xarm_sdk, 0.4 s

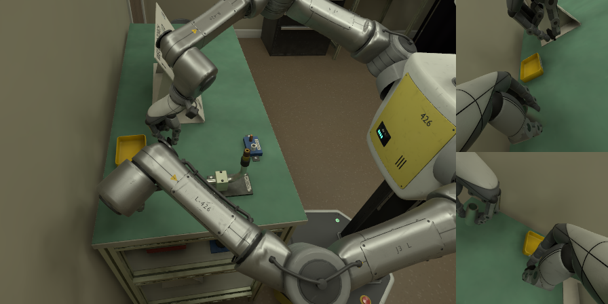R 732 -56 133, -15 -2 -99, 98 -11 -15, 1, tips 17 39 135, 17 62 136, 7 49 68, -11 46 60. L 800 103 76, 0 0 -100, -42 91 0, 17, tips 16 -32 134, 26 -65 135, 7 -66 135, -11 -47 60. Base. Camera 638 488 688, -9 -67 -74, -100 5 8
right.set_servo_cartesian([732.2, -55.7, 132.7, -171.6, 2.0, 83.8])
right.set_gripper_position(7)
right.move_thumb(16.5, 38.6, 134.5)
right.move_index(17.1, 62.0, 135.7)
right.move_middle(6.6, 49.2, 68.2)
right.move_ring(-10.8, 46.1, 60.3)
left.set_servo_cartesian([799.6, 103.4, 76.4, -180.0, 0.0, -155.3])
left.set_gripper_position(139)
left.move_thumb(15.5, -32.2, 134.1)
left.move_index(25.9, -65.0, 135.4)
left.move_middle(6.6, -65.7, 135.4)
left.move_ring(-10.6, -46.7, 60.3)
base.move(0.0, 0.0, 0.0)

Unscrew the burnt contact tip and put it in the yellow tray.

right.set_servo_cartesian([832.4, -85.6, 94.4, -178.2, 0.8, 76.4])
right.set_gripper_position(4)
right.move_thumb(15.6, 47.7, 131.3)
right.move_index(18.3, 54.6, 132.4)
right.move_middle(6.6, 49.2, 68.1)
right.move_ring(-10.7, 45.7, 60.1)
left.set_servo_cartesian([799.3, 103.7, 76.8, -180.0, 0.0, -155.3])
left.set_gripper_position(14)
left.move_thumb(14.5, -49.1, 129.2)
left.move_index(23.5, -55.6, 132.2)
left.move_middle(6.3, -58.7, 132.2)
left.move_ring(-10.6, -46.2, 60.2)
base.move(0.1, 0.0, 0.0)
